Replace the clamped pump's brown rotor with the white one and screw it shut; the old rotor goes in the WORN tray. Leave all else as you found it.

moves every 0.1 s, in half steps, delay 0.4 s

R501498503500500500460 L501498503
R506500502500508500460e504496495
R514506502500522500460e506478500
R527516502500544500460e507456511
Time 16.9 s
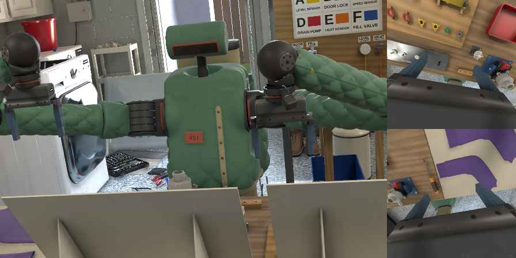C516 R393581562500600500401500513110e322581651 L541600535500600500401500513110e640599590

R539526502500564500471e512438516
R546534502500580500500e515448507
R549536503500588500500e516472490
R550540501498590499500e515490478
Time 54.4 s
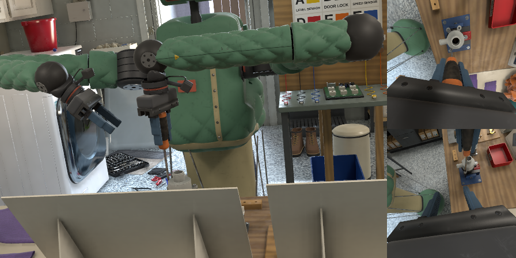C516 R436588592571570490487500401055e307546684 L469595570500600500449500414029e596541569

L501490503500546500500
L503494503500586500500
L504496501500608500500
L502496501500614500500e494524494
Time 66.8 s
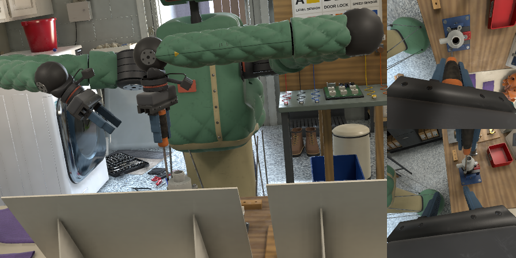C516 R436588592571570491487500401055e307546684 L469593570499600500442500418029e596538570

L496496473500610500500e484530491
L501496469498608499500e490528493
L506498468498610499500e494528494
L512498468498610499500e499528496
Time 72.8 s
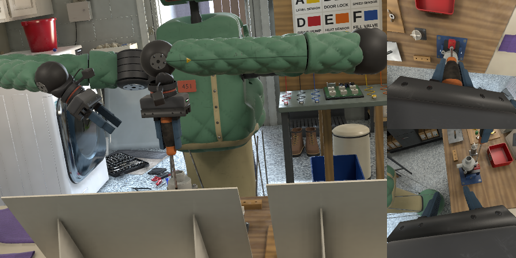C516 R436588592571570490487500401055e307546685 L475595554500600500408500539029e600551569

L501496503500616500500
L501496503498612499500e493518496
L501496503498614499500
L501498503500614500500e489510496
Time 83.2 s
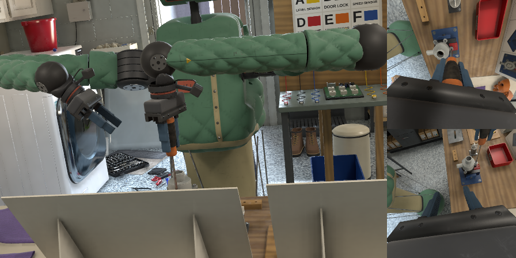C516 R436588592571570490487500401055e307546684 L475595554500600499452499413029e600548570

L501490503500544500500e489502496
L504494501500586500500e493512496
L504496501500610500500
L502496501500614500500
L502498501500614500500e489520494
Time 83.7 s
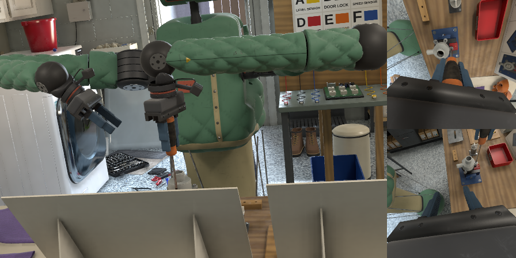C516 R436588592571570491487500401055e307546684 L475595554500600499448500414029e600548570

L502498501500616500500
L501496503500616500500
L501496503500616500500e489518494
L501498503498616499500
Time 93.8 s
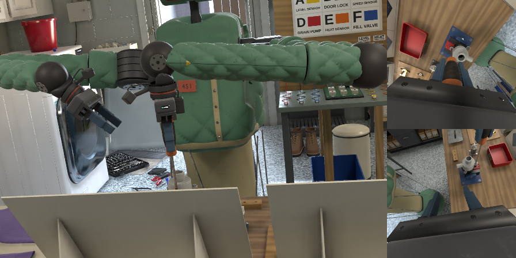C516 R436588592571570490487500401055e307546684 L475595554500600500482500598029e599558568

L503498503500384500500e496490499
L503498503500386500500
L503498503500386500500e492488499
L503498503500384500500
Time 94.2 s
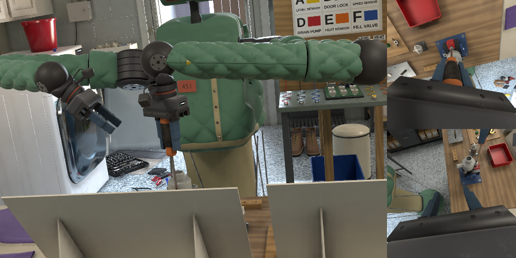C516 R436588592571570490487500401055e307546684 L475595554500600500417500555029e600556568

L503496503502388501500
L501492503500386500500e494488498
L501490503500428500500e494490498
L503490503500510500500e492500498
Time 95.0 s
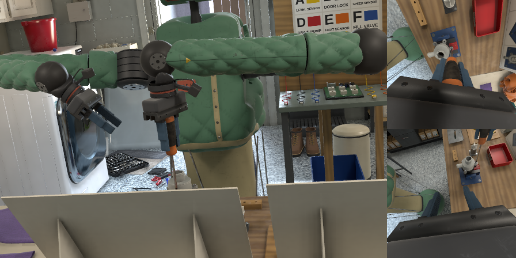C516 R436587591571570491487500401055e307546684 L475594554500600499442500419029e600550569

L504498501500612500500
L502496501500614500500
L501496503500614500500e491518495
L501496503498614499500
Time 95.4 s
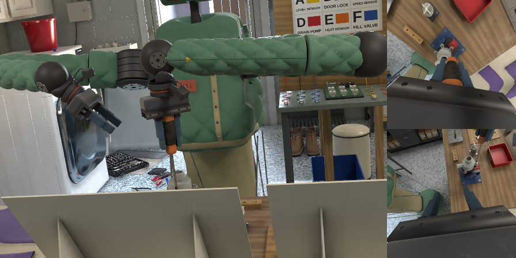C516 R436588592571570490487500401055e307546684 L475594554500600500404500472029e600553569

L501496503498612499500
L501498503500614500500e487514496
L502498501500612500500
L502496501498614499500
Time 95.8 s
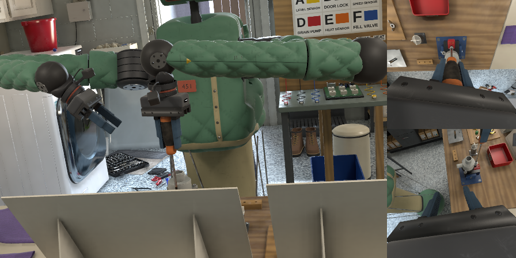C516 R436588592571570490487500401055e307546684 L475594554500600500414500550029e600556568

L501496503498614499500
L501496504500616500500e489510496
Re504496489 L503498503500616500500
L503496503500614500500
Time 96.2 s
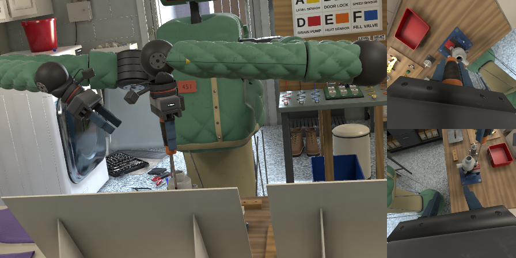C516 R436588592571570491487500401055e307546684 L475594554500600500476500597029e599558568

L501496503498616499500
L501500503498614499500
L501498503500616500500
L503496503500616500500e492510498
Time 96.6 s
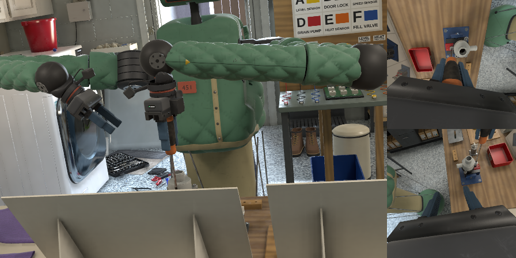C516 R436588592571570491487500401055e307546684 L475594554500600500553500585029e599559568

L503496503500616500500
L503496503500614500500
L503496503500614500500
L504498501500612500500e492512498
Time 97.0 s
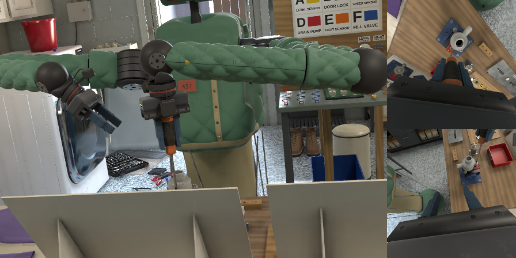C516 R436588592571570491487500401055e307546684 L475594554500600500598500520029e598562567

L504498501500600500500
L501500503500526500500
L501504503500442500500e494500498
L501504503500396500500
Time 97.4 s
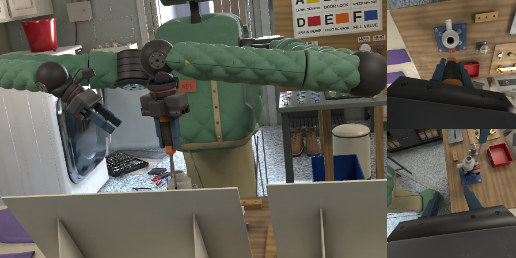C516 R436588592571570490487500401055e307546684 L475594554500600500582500442029e598564567

L503500503499386502500
L501498503499386502500
L502498501502386501500e494498498
L502498501502384501500
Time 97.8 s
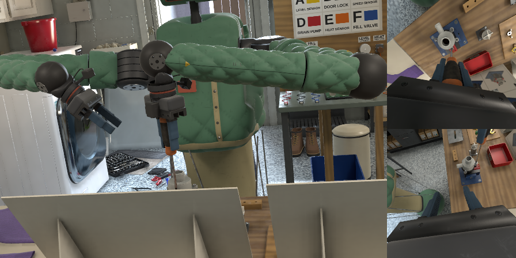C516 R436588592571570491487500401055e307546684 L475595554500600500567500426029e598564567

L501498503500386500500
L501498503500386500500e494498498
L502498501500384500500
L504498501499386502500
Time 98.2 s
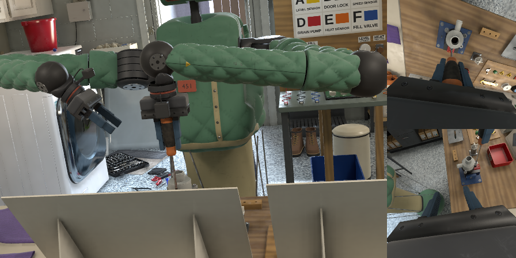C516 R436588592571570491487500401055e307546684 L475595554500600500600500497029e598563567

L504498501499388502500e498498499
L504498501499388502500
L502498501500384500500e496492499
L501498503500384500500
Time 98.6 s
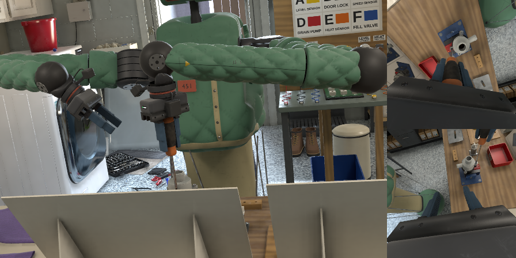C516 R436588592571570491487500401055e307546684 L475595554500600500570500571029e598561568

L501498503500388500500
L503498503500386500500e496496499
L503498503500384500500
L503498503499388502500e500492500
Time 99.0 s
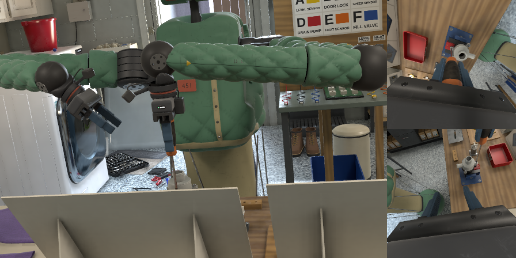C516 R436588592571570491487500401055e307545684 L475595554500600500497500600029e599559568

L503498503499388502500
L504498501499384502500
L503498503502386501500e496494499
L501498503502386501500
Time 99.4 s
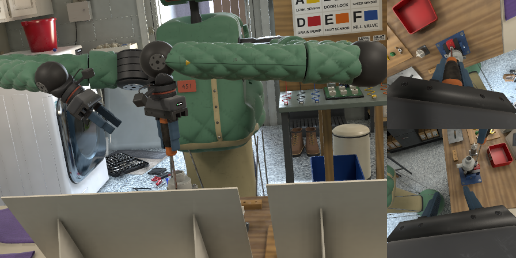C516 R436588592571570490487500401055e307546684 L475595554500600500426500567029e599557568

L501498503500386500500
L503498503500386500500e492490499
L503498503500386500500
L503498503500414500500
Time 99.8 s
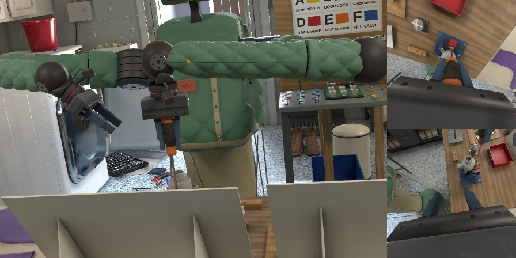C516 R436588592571570491487500401055e307545684 L475595554500600500400500493029e600555568

L503498503500458500500
hold
hold
hold
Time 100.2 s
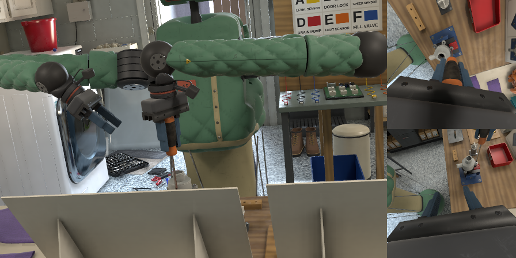C516 R436588592571570491487500401055e307546684 L475595554500600500436500423029e600552569

L501490503
L502484501500508500500
L504482499500544500500
L509486499500586500500e499510497
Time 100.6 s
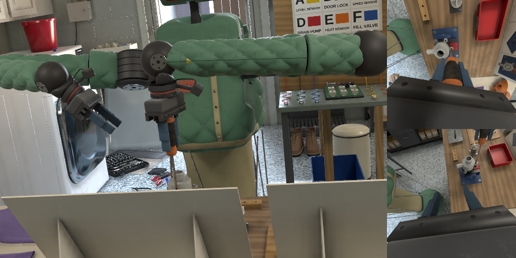C516 R436588592571570491487500401055e307546684 L475595554500600500452499412029e600552569

L516492497500610500500e504514499
L522494496500614500500e510518501
L527496502500614500500e516524503
L530494505500614500500e518522504
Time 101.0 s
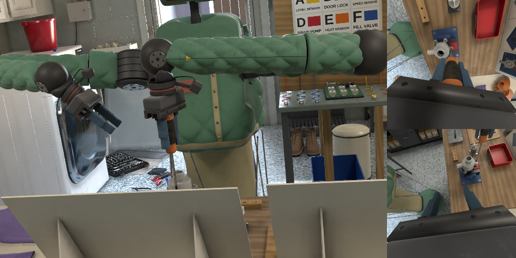C516 R436588592571570491487500401055e307546684 L475593554500600500442500419029e600551569

L532496512500616500500e517516505
L534496519498618499500
L530498524498616499500
L524496531501618498500
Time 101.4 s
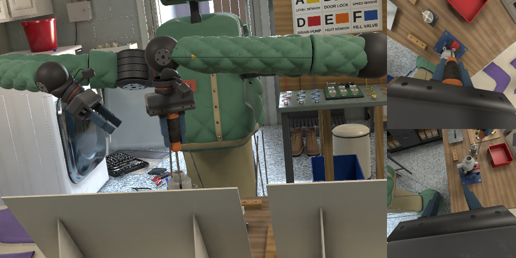C516 R436588592571570491487500401055e307546684 L479592553500600500401500483029e603554570

L519500533501620498500e508516502
L512500535500622500500e502514501
L506500535500624500500e501520498
L500500532500620500500e491522495
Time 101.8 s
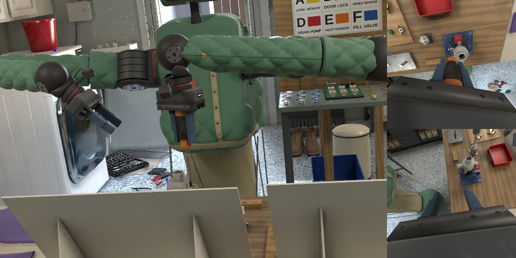C516 R436588592571570490487500401055e307546685 L485592556499600499421500562029e609557572

L496504526500618500500e489520494
L495502517500618500500
L494500511500620500500
L498500506500616500500
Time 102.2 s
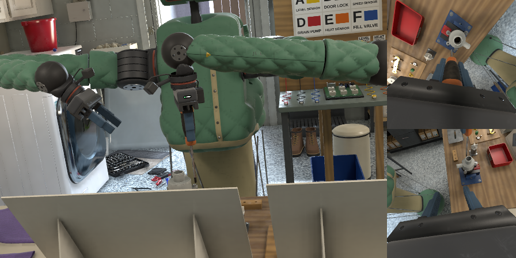C516 R436587592571570490487500401055e307545685 L487592563500600500496500600029e611559572

L501502504498616499500e493518496
L503504503498616499500
L503504503500616500500
L503508503500614500500e492522498
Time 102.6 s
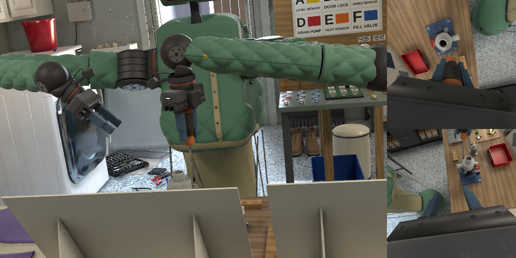C516 R436588592571570491487500401055e307546685 L486593566500600500572500570029e609563571

L501506503500616500500e492514498
L501504503500614500500
L501500503500612500500
L503500503499590502500
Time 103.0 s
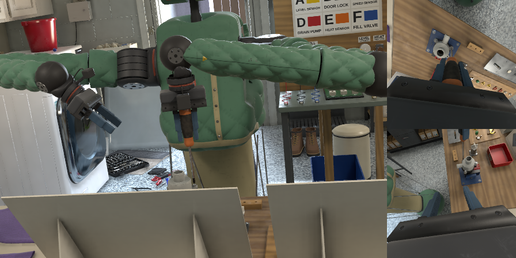C516 R436588592571570490487500401055e307545684 L486595567500600500600500495029e608566571

L503500503499508502500e500504500
L501500503499430502500
L501500503500392500500
L500500500502384501500
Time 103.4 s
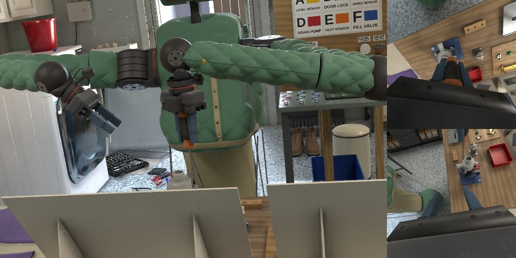C516 R436588592571570490487500401055e307546685 L485596567500600500566499425029e608568571

L502500501501384503500e500498500
L502500501499386502500
L501500503499382502500
L502500501499384502500e496496499
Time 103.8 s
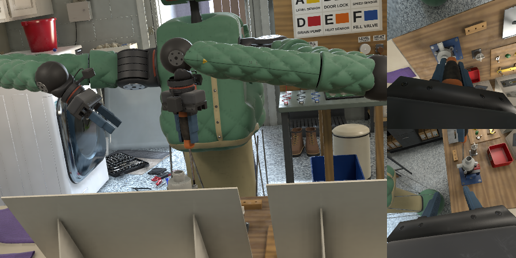C516 R436588592571570490487500401055e307546684 L486596567500600499583499444029e608568571

L502500501499382502500
L502500501499386502500
L502500501500386500500e498490499
L502500501499386502500
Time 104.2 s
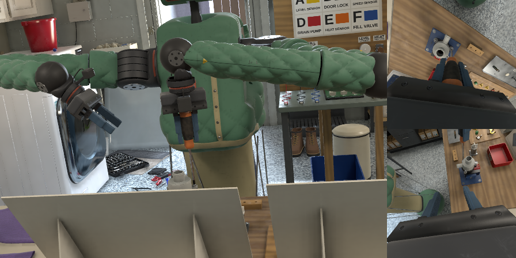C516 R436588592571570490487500401055e307546684 L485596567500600500598500520029e609566571

L504500501499386502500
L504500501499386502500
L504500501500384500500e498494499
L503500503500384500500
